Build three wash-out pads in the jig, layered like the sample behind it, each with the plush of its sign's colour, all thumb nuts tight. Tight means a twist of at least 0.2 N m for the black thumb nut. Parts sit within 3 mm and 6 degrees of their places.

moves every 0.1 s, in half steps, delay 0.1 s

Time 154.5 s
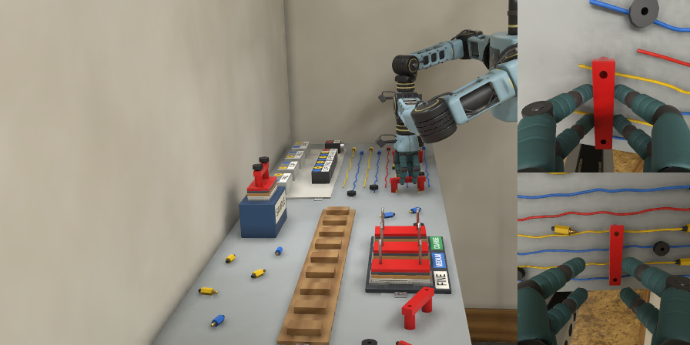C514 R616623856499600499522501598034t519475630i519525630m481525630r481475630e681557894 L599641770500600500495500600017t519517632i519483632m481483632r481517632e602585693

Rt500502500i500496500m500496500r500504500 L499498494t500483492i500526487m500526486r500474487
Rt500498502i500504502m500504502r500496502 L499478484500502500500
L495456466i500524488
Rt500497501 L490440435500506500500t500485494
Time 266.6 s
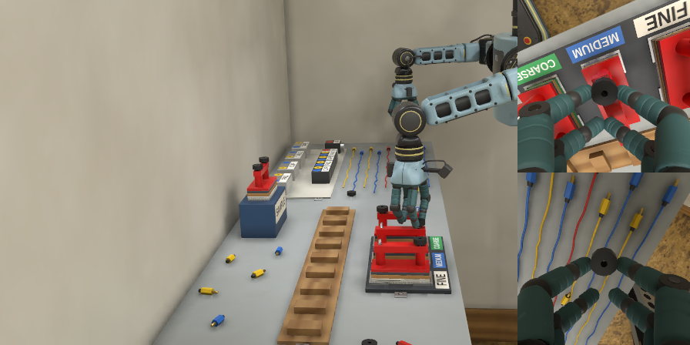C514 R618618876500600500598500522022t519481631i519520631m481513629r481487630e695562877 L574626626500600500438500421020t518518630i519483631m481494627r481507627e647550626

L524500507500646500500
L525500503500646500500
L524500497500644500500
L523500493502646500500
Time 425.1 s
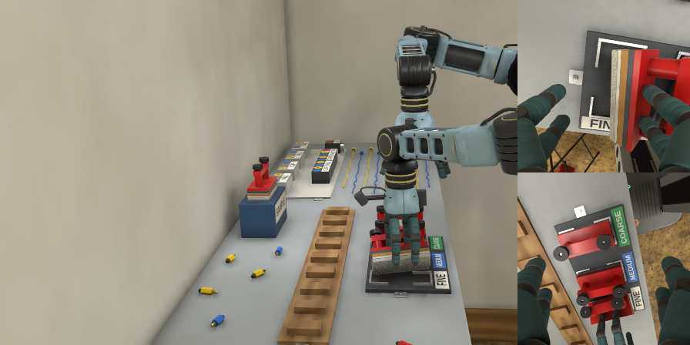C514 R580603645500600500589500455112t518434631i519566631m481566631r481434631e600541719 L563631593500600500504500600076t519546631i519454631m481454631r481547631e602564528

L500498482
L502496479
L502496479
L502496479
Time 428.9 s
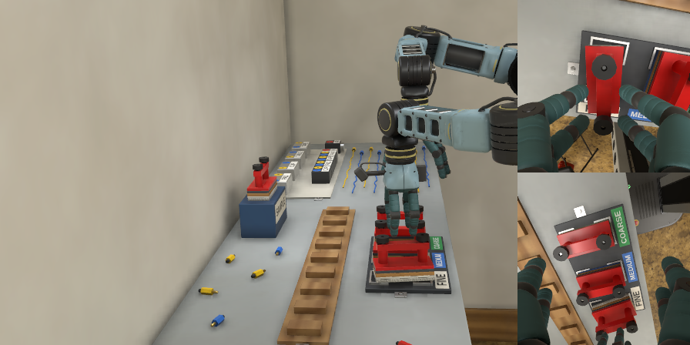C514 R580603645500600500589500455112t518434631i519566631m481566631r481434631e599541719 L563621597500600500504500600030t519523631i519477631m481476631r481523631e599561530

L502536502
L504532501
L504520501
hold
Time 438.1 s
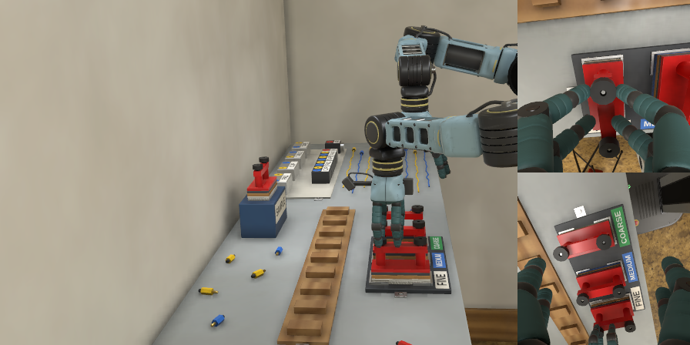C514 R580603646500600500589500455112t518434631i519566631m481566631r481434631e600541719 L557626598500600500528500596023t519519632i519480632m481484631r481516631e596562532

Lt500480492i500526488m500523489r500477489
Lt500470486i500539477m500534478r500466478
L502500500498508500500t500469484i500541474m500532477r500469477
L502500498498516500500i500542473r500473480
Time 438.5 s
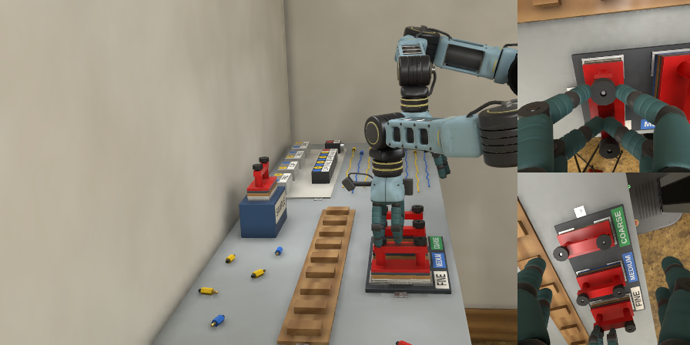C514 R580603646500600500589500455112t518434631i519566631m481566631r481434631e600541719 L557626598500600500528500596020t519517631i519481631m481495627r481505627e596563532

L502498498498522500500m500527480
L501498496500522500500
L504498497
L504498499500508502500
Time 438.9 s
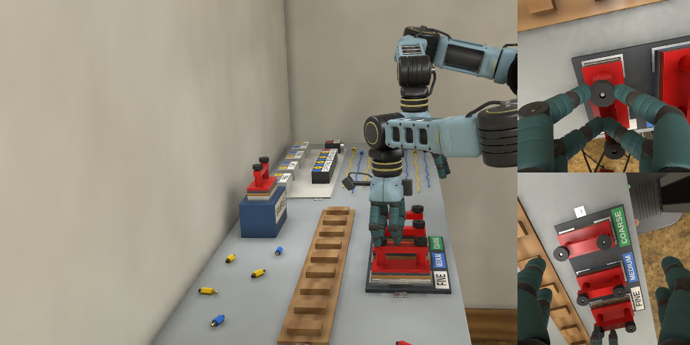C514 R580603646500600500589500455112t518434631i519566631m481566631r481434631e600541719 L557626597500600499538501592019t519516630i519481631m481495627r481505626e596563533

hold
hold
hold
L504500499500510500500
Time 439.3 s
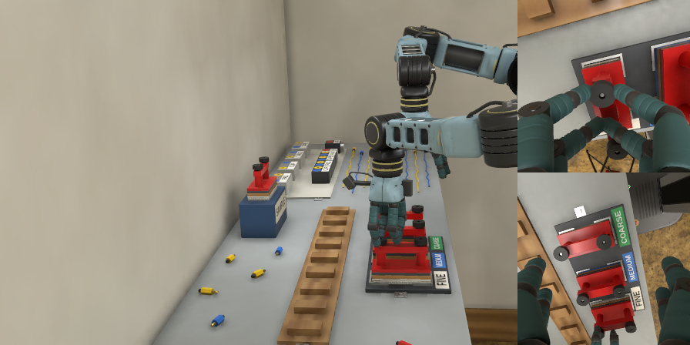C514 R580603645500600500589500455112t518434631i519566631m481566631r481434631e600541719 L557626597499600500541501591018t520516630i519481631m481495627r481505626e596563532

L505500497500516500500
L505500497500516500500
hold
hold
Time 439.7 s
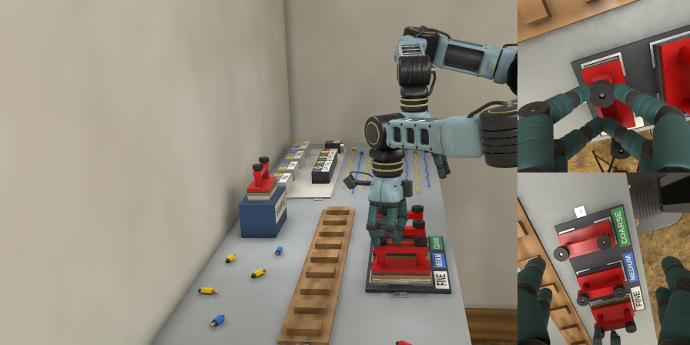C514 R580603646500600500589500455112t518434631i519566631m481566631r481434631e600541719 L557626597499600500547500588018t520516630i519481631m481495627r481505626e597563532

hold
Lt499478490i501534481m500521486r500479486
Lt500492497i500513495m500508496r500492496
Lt500501500i500499500m500499500r500501500
Lt500503500i500497500m500497500r500503500
Lt500505500i500495500m500495500r500505500
Lt499506500i500494500m500489502r500511502
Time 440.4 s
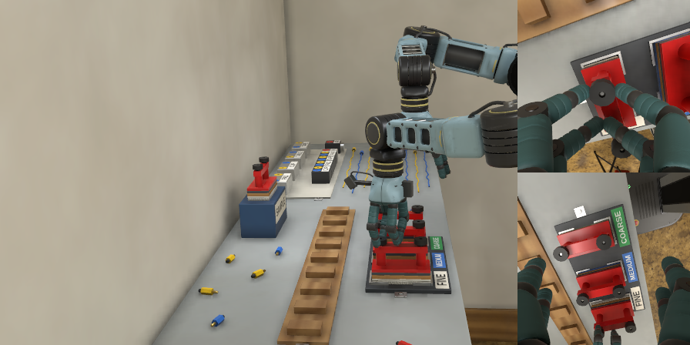C514 R580603646500600500589500455112t518434631i519566631m481566631r481434631e600541719 L557626597499600500548500588023t520518631i519479631m481493627r481507627e597563532

L500498502t499506500i500497500m500487503r500513503
Lt499502500i500501500m500488503r500512503
Lt499500500i500502500m500492502r500508502
Lr500505502
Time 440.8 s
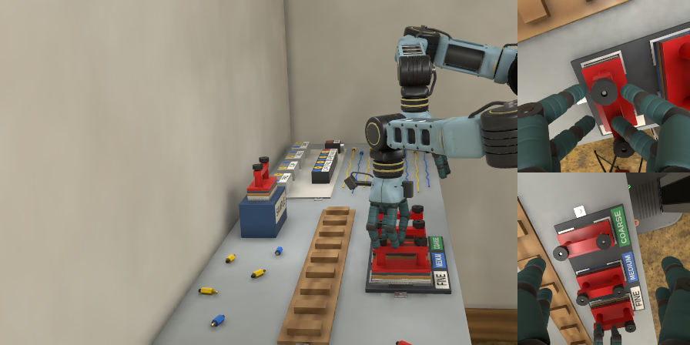C514 R580603645500600500589500455112t518434631i519566631m481566631r481434631e600541719 L557626597499600500548500588034t519525631i519475631m481482630r481518629e597563532

Lm500497501r500503501
hold
L500498502500498500500
L503498505500482500500
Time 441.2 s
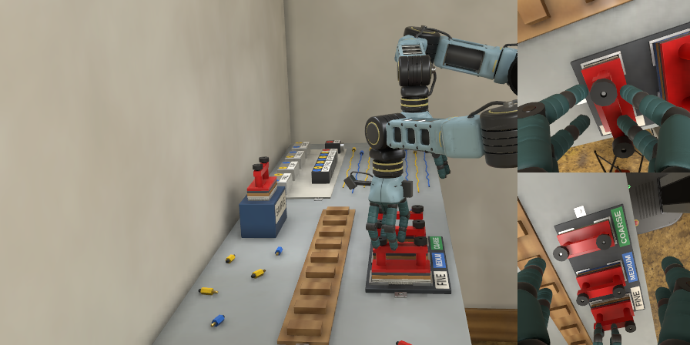C514 R580603645500600500589500455112t518434631i519566631m481566631r481434631e600541719 L557626597499600500548500588031t519524631i519477631m481477631r481523631e597563532

L506498507500468500500
L506498507500470500500
L505498503500482500500
hold
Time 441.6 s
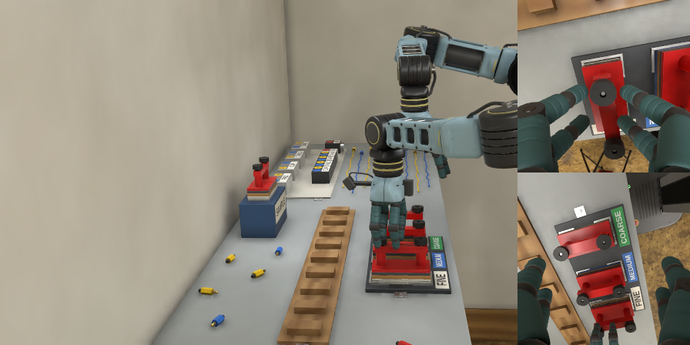C514 R580603645500600500589500455112t518434631i519566631m481566631r481434631e600541719 L557626598499600500535500594031t519524631i519477631m481477631r481523631e596563532

hold
hold
Lt500495500i500506500m500506500r500494500
L504500501t500497500i500504499m500504499r500496499
Lt500489497i500518494m500518494r500482494
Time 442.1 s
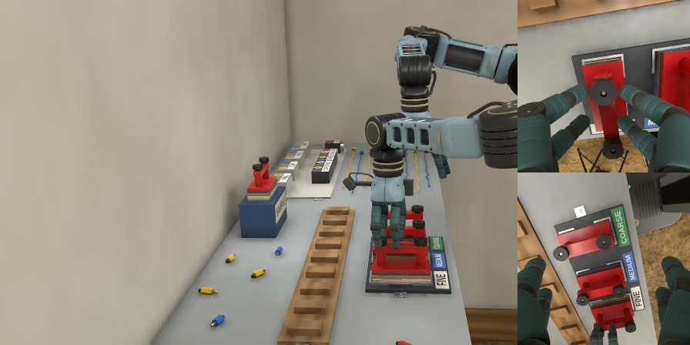C514 R580603645500600500589500455112t518434631i519566631m481566631r481434631e600541719 L557626597500600500533500594027t519522631i519479631m481479631r481521631e596563532

Lt500496500i500501500m500505500r500496500
Lt500501500i500499500r500498501
Lt500502501m500499503r500501503
Lt500490496i500518493m500512495r500488495
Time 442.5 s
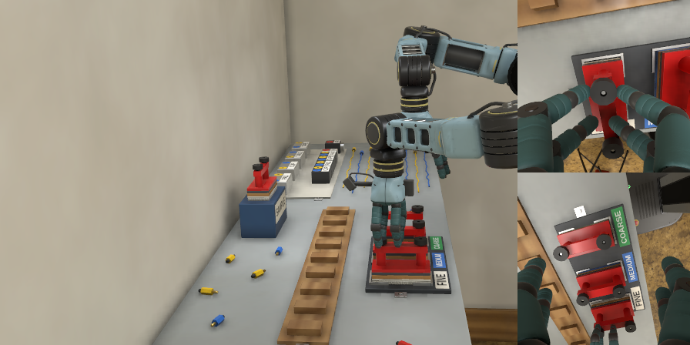C514 R580603645500600500589500455112t518434631i519566631m481566631r481434631e600541719 L557626597500600500533500594025t519520631i519479631m481486630r481514630e597563532

Lt500479491i500533484m500528484r500472484
Lt500472485i500541474m500535474r500465474
Lt500474487m500527480r500473480
Lt500475488i500538478m500525483r500475483
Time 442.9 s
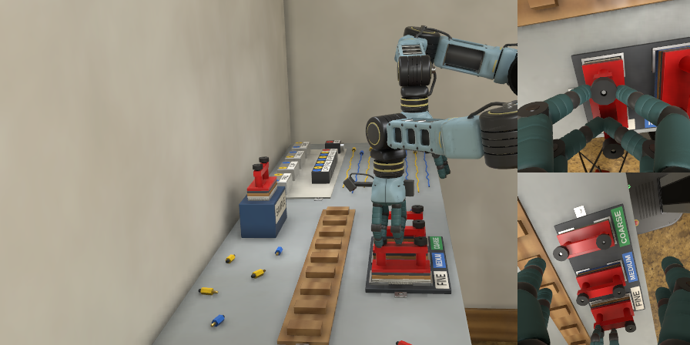C514 R580603645500600500589500455112t518434631i519566631m481566631r481434631e600541719 L557626597500600500534500594020t519518629i519482630m481495626r481505626e597563532

Lt500482493i500530485m500517490r500483490
Lt500488496i500521492m500509496r500491496
Lt500489497i500520493m500508497r500492497
Lt500488496i500520492m500509496
L502498502500504500500r500491496
L502500500500512500500
L502500500500514500500
hold
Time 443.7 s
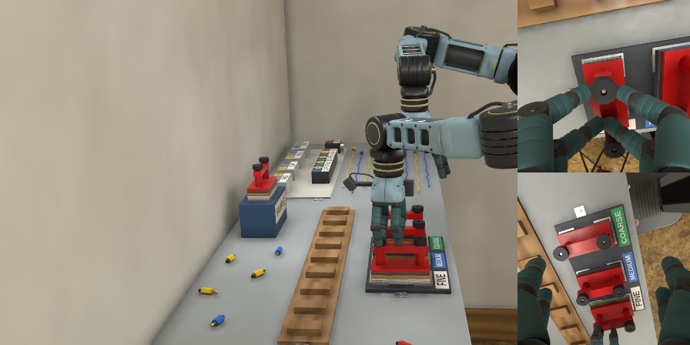C514 R580603645500600500589500455112t518434631i519566631m481566631r481434631e600541719 L557626597500600500536500593021t519518630i519481631m481494627r481506627e597563532

hold
L502500502500502500500t500485495i500525489m500513493r500487493
Lt500482493i500529486m500517490r500483490
Lt500479491i500533483m500520487r500479487
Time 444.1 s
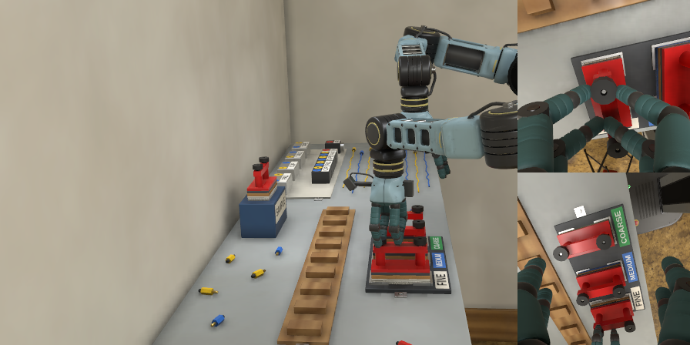C514 R580603645500600500589500455112t518434631i519566631m481566631r481434631e600541719 L557626597500600500540500592021t519518630i519481631m481494627r481506627e597563532

Lt500481492i500532484m500519488r500481488
L502498502500504500500t500487495i500523490m500511494r500489494
L500498500500512500500t500486495i500525489m500513493r500488493
L500500500500514500500t500483493i500529486m500516490r500484490
Lt500480491i500533482m500520487r500480487
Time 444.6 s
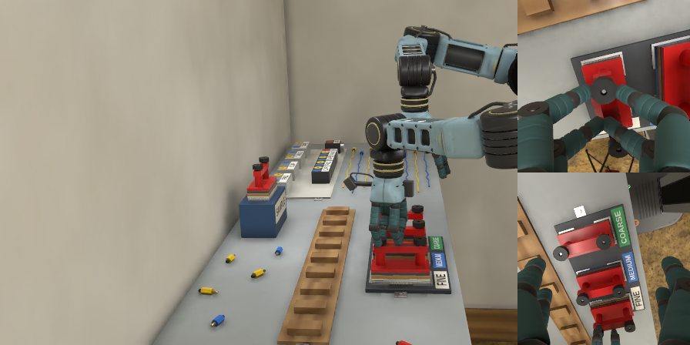C514 R580603645500600500589500455112t518434631i519566631m481566631r481434631e600541719 L557626597500600500542500591020t519518630i519481631m481495627r481505627e597563532

Lt500485495i500525489m500513493r500487493
L502498502500502500500t499488496i500521491m500509495r500491495
Li500522491m500510495r500490495
Lt499485495i500525489m500512493r500488493
Lt500483493i500529486m500516490r500484490
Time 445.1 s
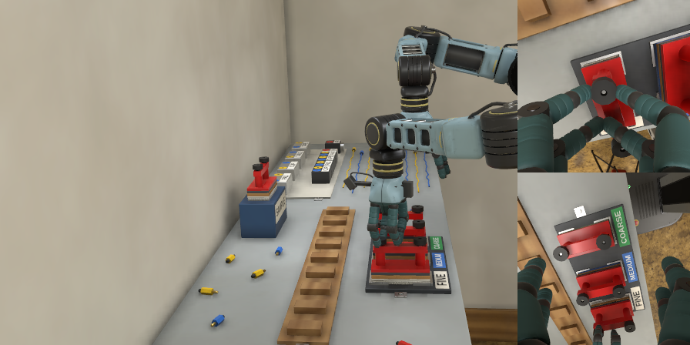C514 R580603645500600500589500455112t518434631i519566631m481566631r481434631e600541719 L557626597500600500546500589020t519518630i519482631m481494627r481506627e597563532

R501500506500490500500t500512500i500488500m500488500r500512500 Lt500491497i500515495m500509496r500492496
R497502513500472500500 Lt500501500i500499500m500499500r500501500
R490506522500448500500i500489500m500489500r500511500 Lt500502500i500498500m500497500r500502500
R486510530500426500500t500509499i500490499m500490499r500510499 Lt500504500i500496500m500496500r500504500
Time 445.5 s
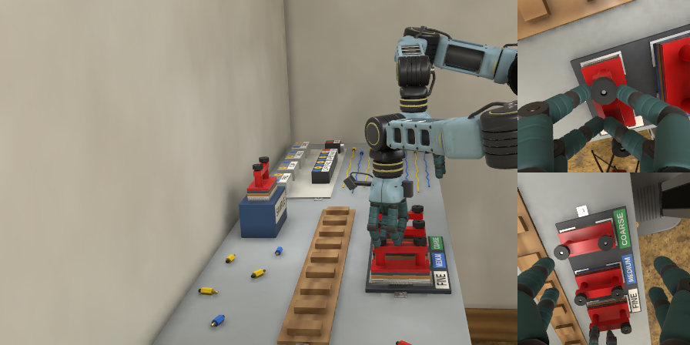C514 R580603646500600500593500464097t518444632i519557632m481557632r481443632e600541720 L557626597500600500546500589023t519519630i519480631m481493628r481507627e597563532

R481512535500412500500t500510500i500489500m500489500r500511500 L502500502t500508500i500493500m500487502r500513502
R481514537500404500500t500511500i500489500m500489500r500511500 Lt500508501i500492500m500485503r500515503
R479512537500402502500t500511500i500489500m500488500r500512500 Lt500503501i500496500m500486503r500514503
R481512537500402502500t500511500i500489500m500489500r500511500 Li500499500m500491502r500510502
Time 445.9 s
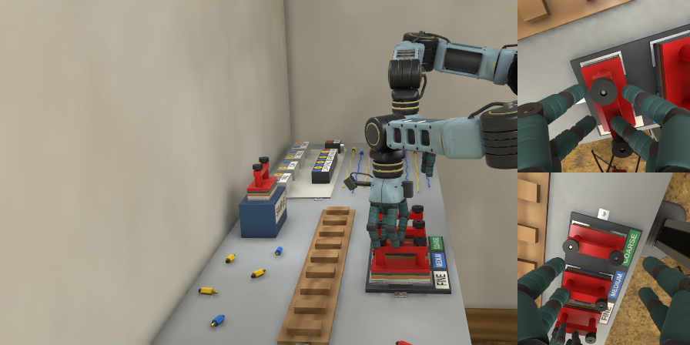C514 R576606652500600500599500515074t518455632i519546631m481546631r481455631e600545724 L557626597500600500546500589037t519527631i519474631m481482630r481518629e597563532

R482512539500402502500t500511500i500489500m500489500r500511500 L502490502t500499500m500494501
R482514539500402500500t500511500i500489500m500488500r500512500 L502472502
R482518539500402500500t500512500i500488500m500488500r500512500 L502458502
R481522537500404502500t500503499i500496499m500495499r500505499e509514523 L503454504r500501500
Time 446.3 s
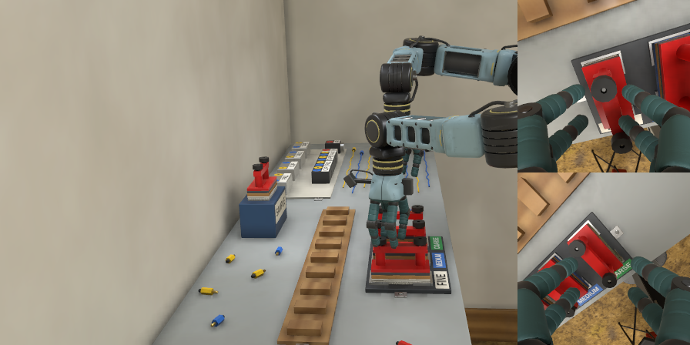C514 R572608658500600500574500568049t518468632i519534632m481533631r481467631e602548729 L557624597500600500546500589036t519526631i519473631m481475631r481525631e597563532

R484532532500416502500t500513496i500480495m500481495r500519495 L502464502
R489542525502436502500t500504499i500494499m500494499r500506499 L502478502
R495540515502462500500t500515496i500479494m500479494r500521494
R499526506500482500500t500497502i500502502m500503502r500497502
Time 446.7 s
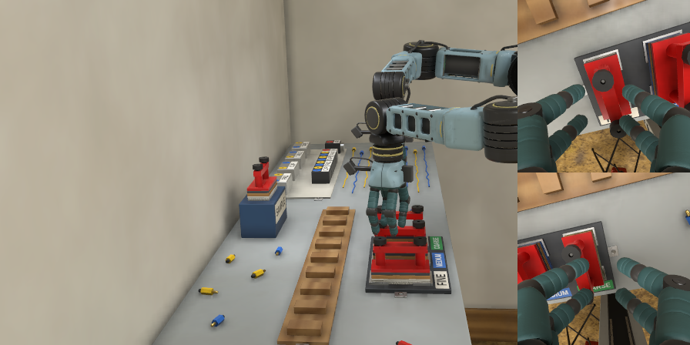C514 R569614663500600500535500594026t518478629i519521629m481520629r481480629e603551732 L557618597500600500546500589036t519526631i519473631m481474631r481525631e597561532

Ri500505502m500506502r500494502
R502502502
hold
hold
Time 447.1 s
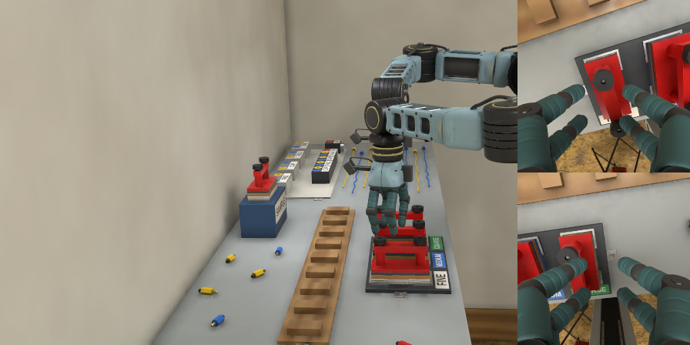C514 R569616664500600500530500595031t518476631i519523631m481523631r481477631e603553732 L557618597500600500546500589036t519526631i519473631m481474631r481525631e597561532

Rm500501500 B500502500
B500510500
B500521500
L501500496500500500500 B500533499
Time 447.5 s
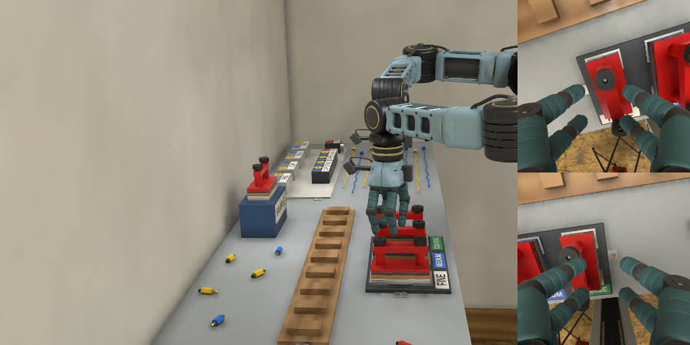C514 R569616663500600499531501595033t518475631i519524631m481525631r481475631e603553731 L557618596500600500546501589036t519526631i519473631m481474631r481525631e597561530

B500542499
B500550500
B500556500
B499561499
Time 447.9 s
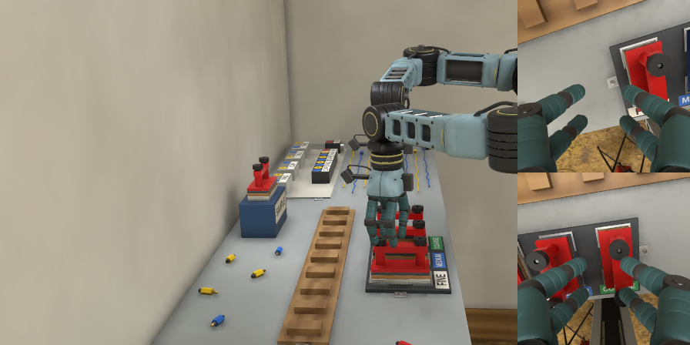C514 R566616644500600500531500595033t518475631i519524631m481525631r481475631e600553715 L553618577500600500546500589036t519526631i519473631m481474631r481525631e594561515

B499563499
B500562499
B500559500
B500554500
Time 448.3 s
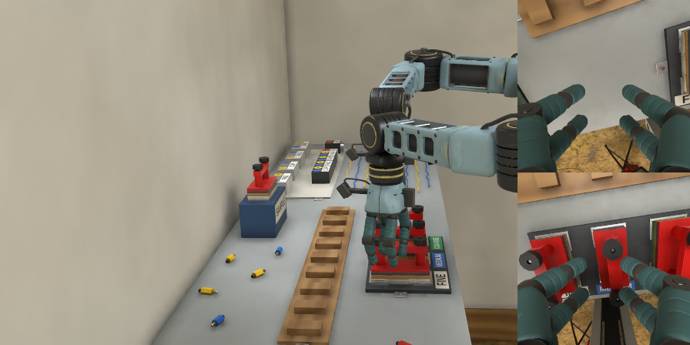C514 R561616619500600500531500595033t518475631i519524631m481525631r481475631e596553691 L549618552500600500547500588036t519526631i519473631m481474631r481525631e589561490

B500547500
B500538499
B500528499
B500517500
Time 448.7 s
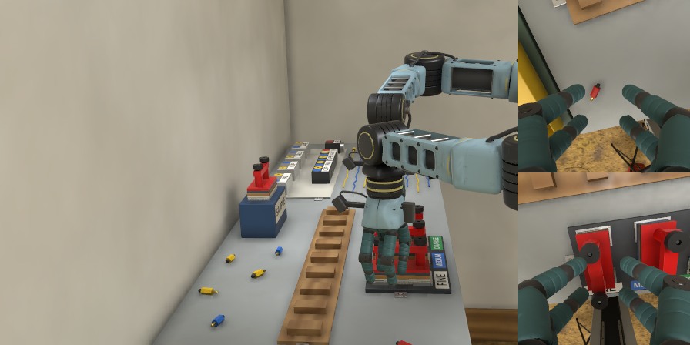C514 R558616601500600500531500595033t518475631i519524631m481525631r481475631e592553671 L545618534500600500547500588036t519526631i519473631m481474631r481525631e585561470

hold
hold
hold
hold
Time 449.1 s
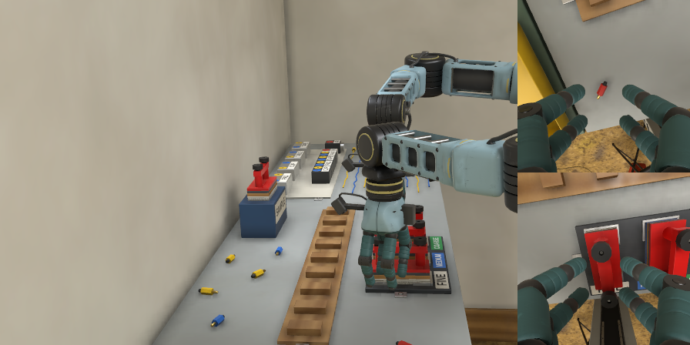C514 R557616599500600500531500595033t518475631i519524631m481525631r481475631e591553667 L545618532500600500547500588036t519526631i519473631m481474631r481525631e584561466

hold
R502520491502496500500
R502542489502494500500
R502552491500494500500
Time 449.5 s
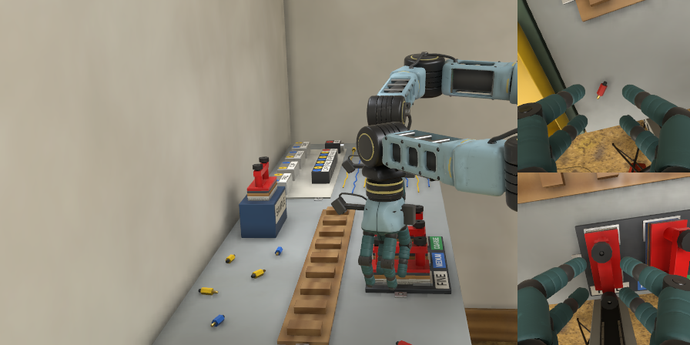C514 R557618598500600500530500595033t518475631i519524631m481525631r481475631e591553667 L545618531500600500547500588036t519526631i519473631m481474631r481525631e584561466

R502546498500496500500
R502528502
R502514502
hold
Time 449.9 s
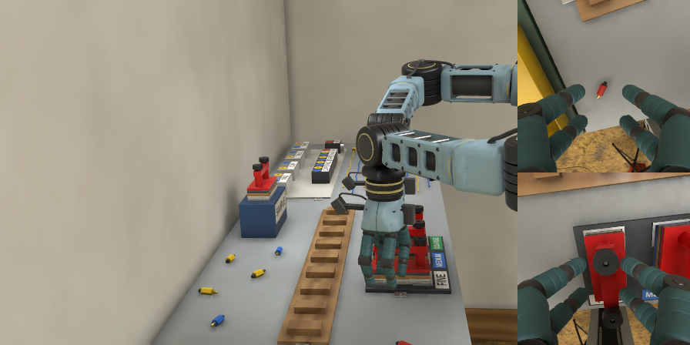C514 R557625597500600501528499596033t518475631i519524631m481525631r481475631e590557665 L545618532500600500547500588036t519526631i519473631m481474631r481525631e584561466

hold
hold
Rt500512500i500489500m500488500r500512500
Rt500507498i500489497m500490497r500510497
Rt500516494i500475490m500475490r500525490
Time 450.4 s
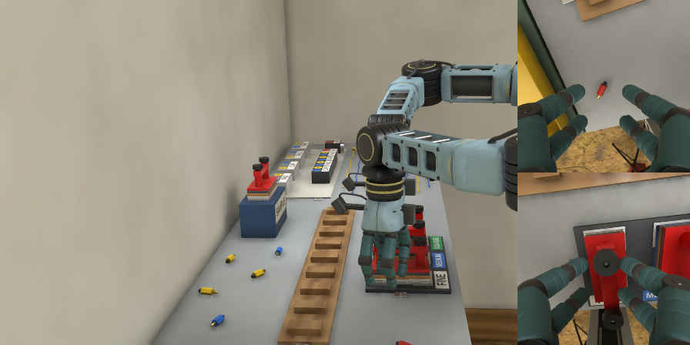C514 R557626597500600501528499596026t518480631i519522632m481521631r481479631e590557665 L545618532500600500547500588036t519526631i519473631m481474631r481525631e584561466

R502498502t500521488i500463478m500467480r500533480
Rt500524487i500461476m500469480r500531480
R502498502t500527487i500459475m500475484r500525484
Rt500523489i500463479m500479488r500521488 L502498502
R501498504t500525487i500460475m500476484r500524484
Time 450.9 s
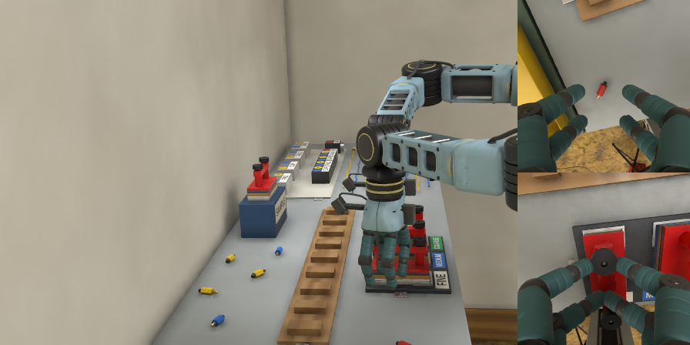C514 R557626597501600501528499596019t518483629i519518630m481505625r481495625e590558665 L545618531500600500547500588036t519526631i519473631m481474631r481525631e584561466

hold
R501498504
R500498502498504502500
R500498502498510502500
R500496500500518500500
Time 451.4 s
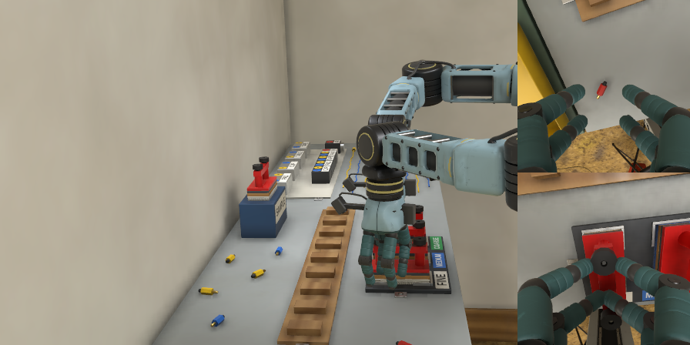C514 R557626597500600500529499596019t518483629i519518630m481505626r481495626e590558665 L545618532500600500547500588036t519526631i519473631m481474631r481525631e584561466

R500496500500522500500
R500498500500520500500
hold
R500498502
